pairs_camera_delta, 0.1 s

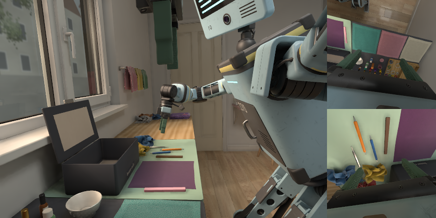R -8 109 1043, -18 98 0, 8 2 -100, 110. L 9 -79 312, 5 99 14, -13 14 -98, 110. Base. Camera 389, -5 -99 -14

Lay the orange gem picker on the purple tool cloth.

R: position x=+22 y=+5 z=+24 rotation rx=+3.4 ry=+4.2 rz=-6.1 | L: position x=+0 y=+0 z=+0 | base forward=+0 left=+0 turn_left=+0.0
